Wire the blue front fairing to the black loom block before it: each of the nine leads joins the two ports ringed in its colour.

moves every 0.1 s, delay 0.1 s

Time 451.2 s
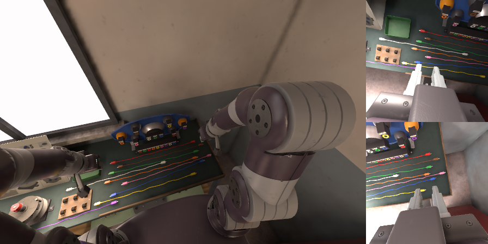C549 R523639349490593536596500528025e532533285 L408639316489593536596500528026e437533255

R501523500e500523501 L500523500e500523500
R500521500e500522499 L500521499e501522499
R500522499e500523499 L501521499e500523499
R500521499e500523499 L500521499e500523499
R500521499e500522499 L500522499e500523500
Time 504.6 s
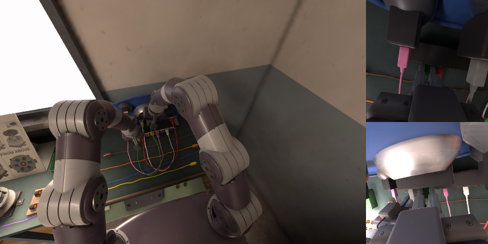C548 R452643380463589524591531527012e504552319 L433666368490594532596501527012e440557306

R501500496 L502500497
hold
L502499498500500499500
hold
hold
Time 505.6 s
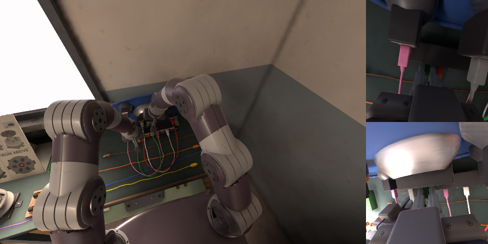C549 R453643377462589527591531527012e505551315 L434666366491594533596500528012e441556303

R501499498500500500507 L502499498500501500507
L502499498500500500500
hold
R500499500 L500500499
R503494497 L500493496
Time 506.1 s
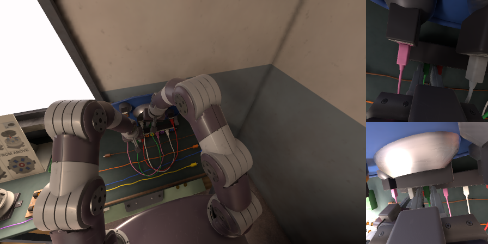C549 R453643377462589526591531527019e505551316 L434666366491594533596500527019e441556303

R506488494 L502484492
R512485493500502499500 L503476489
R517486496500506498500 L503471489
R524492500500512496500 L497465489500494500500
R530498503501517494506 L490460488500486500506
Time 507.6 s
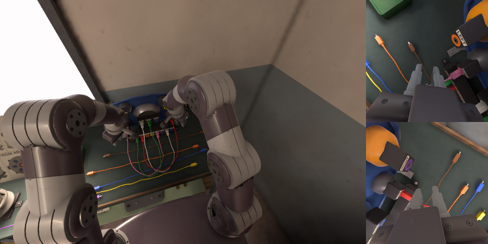C549 R500646381518594530579505439025e512548316 L412650353468594512535500594025e437548294

R541517503498526498500 L480513490500474500500
R541516503499525498500 L480512490501474501500
R540516503499525498500 L480513490501474501500
R538515503499525499500 L480513490500474500500
R532513502498521499500 L484511492500478500500
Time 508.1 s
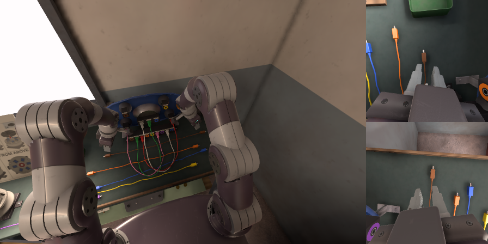C549 R520655382530594516544501410025e517554325 L402657348466594496488500599025e431554300

R524510501499515499500 L488507494500484500500
R514505500500509499500 L494504495500491500500
hold
L500499498
hold
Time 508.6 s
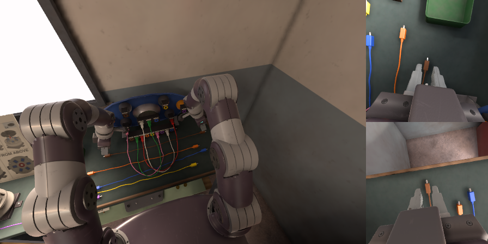C549 R527658383533594510530500405025e519557328 L398660346467594491473500596025e429557302

hold
R500504499 L500504500
R501510499500501500500 L499510499
R501516499500502500500 L499517499500500501500
R500519499500502500500 L499520500
R500517499 L500518500
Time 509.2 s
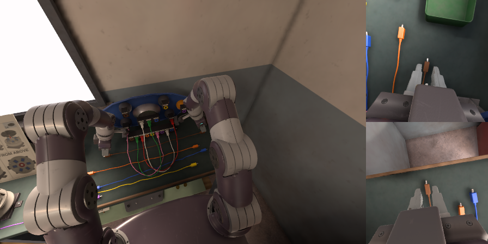C549 R527663383533594510529500404025e519560331 L398665346466594490473500596025e428561305

R500514499 L500513499
R500509498 L500509498
R500506498500500500475 L500506499500500500475
L500503500
hold
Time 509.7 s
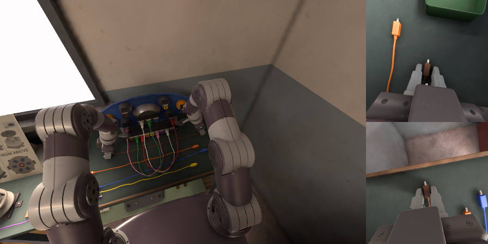C549 R527669383533594509528500404012e518563333 L398671346466594490473500596012e428564308

hold
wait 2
R500490498 L501492498
R500479493500499501500 L503485496
R505474474500496501500 L506481488501502500500
R511476454500494500500 L508482479500503500500
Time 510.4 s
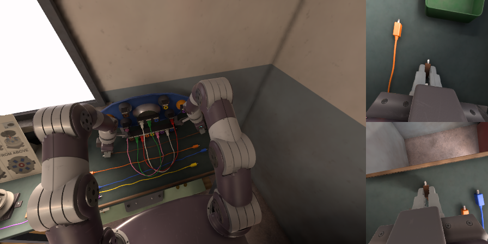C549 R527664380532594510529500404012e520557327 L399668345466594491473500596012e429559304

R516481442500492500500 L510484469500505500500
R517485439499491500500 L512486463500505500500
R517487439499491499500 L513489460500506500500
R516488441499491499500 L513491459499506500500
R509487443499489500500e510480455 L513492458499506500500
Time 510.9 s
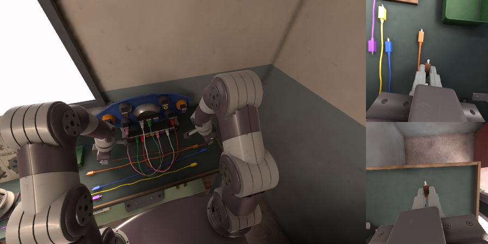C549 R534655352531594516544501410012e525542304 L404660329465594495483499599012e433548291

R498487451499486500500 L513492457499506500500
R473488474499482500500 L512492458499507499500
R451490499499479500500 L511492461499508499500
R438490513499477500500 L510491465499509500500
R435491515499477501500 L509490471499510500500
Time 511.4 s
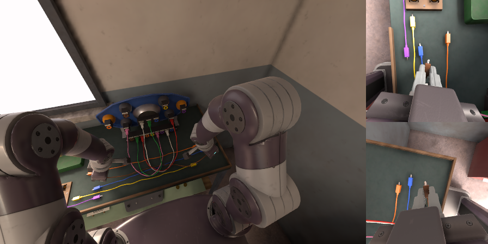C548 R525650338526594523566500425012e524538293 L409657310465594499495499600012e436542278

R435490514500477501500 L503488488499513500500
R434490514500476501500 L496485507499517500500
R434490514500476501500 L492484519499519500500
R434491515500477501500 L491484523500519500500e499497492
R435490514500477502500 L491484524500519500500e499499492
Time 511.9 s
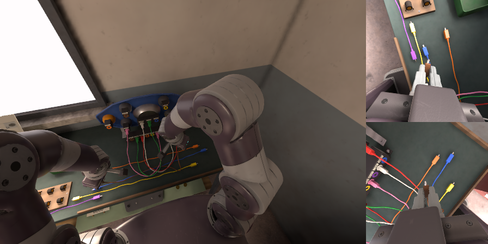C549 R489645346515594531592499461012e511540296 L410649308466594508524500597012e438536266

R434490514500476502500 L492483525500519500500e498499495
R435489513500476501500e486506506 L492482525500519500500e497496500
R434490513500476501500e474514510 L492483525500520500500e498498501
R434494513500477501500e484509506 L492484524500520501500e496497501
R437500512500478501500e470519513 L492483524501520501500e498499501
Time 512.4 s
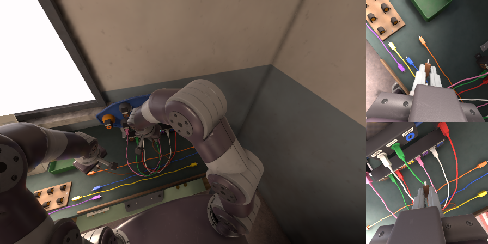C549 R456640354500594534600499501012e498546300 L405641321471594519555501583012e436535265

R450518509500482501500 L493483524500519500500
R465536506501487501500 L493483524500519500500
R479538504501492502500 L493483524500520500500
R487532502501495501500 L493483524501520500500
R491525500500497501500 L494483523500520500500
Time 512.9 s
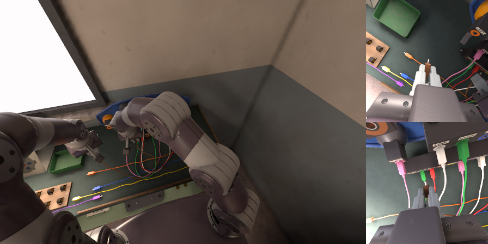C549 R436652358492594533597500525012e485558307 L401633334479594528581500559012e434535267

R492522498500498501500 L494483522500519500500
R488516496 L494485521501518500500
R485512495 L495487518501515500500
R488509496 L496489514500512501500
R494508497 L498492509500509501500
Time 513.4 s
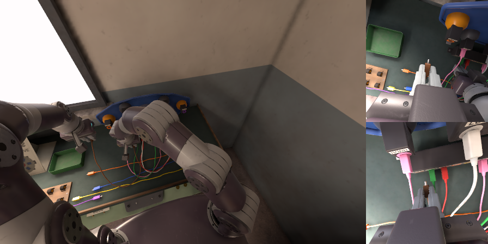C549 R430662357491594533596500527012e480565308 L398626345489594533595500533012e431536271

L500496505
hold
R501499499
hold
hold
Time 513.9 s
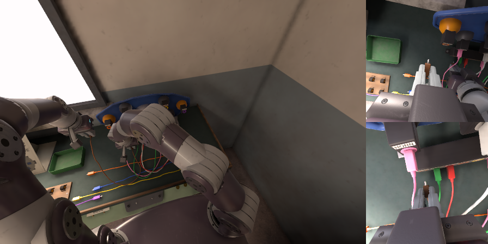C549 R429664356490594533596500527012e479566308 L397624347490594534596501527012e430537272

hold
R502499500 L502498499
hold
hold
hold
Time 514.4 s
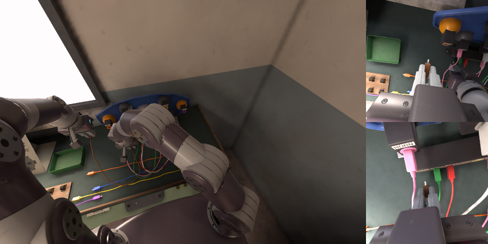C549 R429664356490594533596500527012e479566308 L397624347490594534596501527012e430537272

R499498505501499500500
R497497510
R497497512501499501500
R498498511
R498499511
R497499512
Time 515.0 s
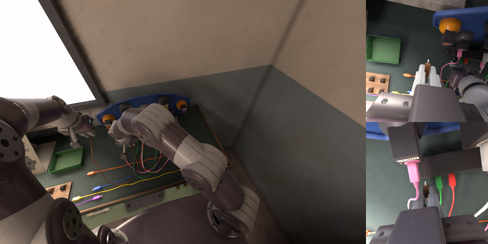C549 R428663361490594534596500529012e479568311 L397624347490594534596501527012e430537272

R496499514
R495497517
R495497516
R496497512
R498497507
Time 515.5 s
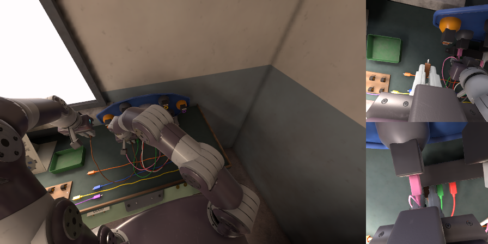C548 R426664366491594532596499529012e477571315 L397624348490593534596501527012e430537274

R499498503
R500498499
R502498496
R502498495
hold
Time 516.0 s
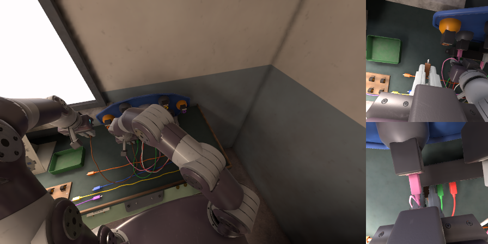C549 R427664364489593535596500529012e478569311 L397624347490594534596501527012e430537272

hold
R501498498500500500500
hold
hold
hold
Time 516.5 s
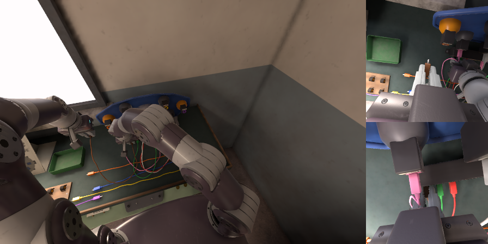C549 R427664364490593536596500528012e478570311 L397624347490594534596501527012e430537272

R501499499500500500500
hold
hold
hold
R501499499500500500510
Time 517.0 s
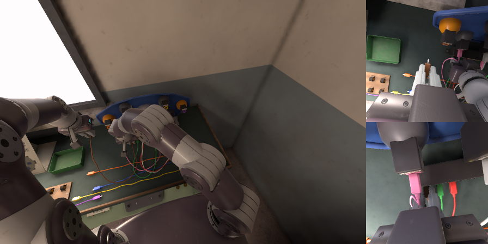C549 R427664364490593536596499528012e478570311 L397624347490594534596501527012e430537272

R501499499500500500507
hold
R502493496498500500500 L504499501
R503484491 L509499502
R510479489 L513499503
